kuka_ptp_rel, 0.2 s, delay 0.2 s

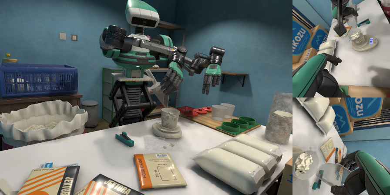R joints 100 15 -104 73 48 -98 58, 614 -145 952, -12 -63 -77, 98 -21 1, 51, tips 17 12 125, 21 79 125, 4 78 125, -12 77 121, -27 75 109. L joints 65 38 -47 85 75 -73 -19, 590 137 942, -1 0 -100, -60 80 1, 96, tips 15 12 123, 24 -105 124, 6 -106 125, -10 -41 66, -22 -39 60. Torso joints 244. Base. Camera 1207 -572 1083, -85 49 -22, 48 87 7

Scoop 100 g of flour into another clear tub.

R: GRIP(36.2)
